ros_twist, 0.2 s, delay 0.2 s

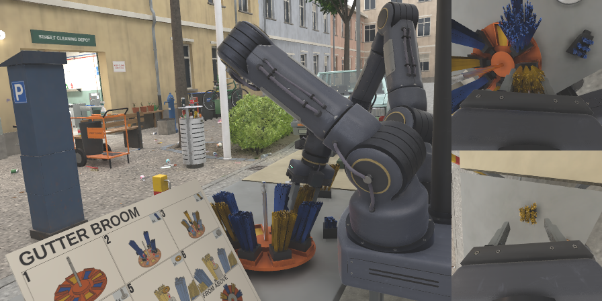R 342 -516 167, 40 -20 -89, -89 -30 -34, 74. L 305 -23 135, 30 2 -95, -69 -68 -23, 44. Base. Camera -47 905 473, 52 -84 -18, -85 -52 -6

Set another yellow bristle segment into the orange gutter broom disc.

right_twist: {linear: {x: 0.000, y: 0.000, z: 0.000}, angular: {x: 0.00, y: 0.00, z: 0.00}}
right_gripper: {position: 0.074}
left_twist: {linear: {x: -0.009, y: -0.007, z: -0.014}, angular: {x: 0.12, y: -0.13, z: 0.00}}
left_gripper: {position: 0.026}
cmd_vel: {linear: {x: 0.000, y: 0.000}, angular: {z: 0.00}}
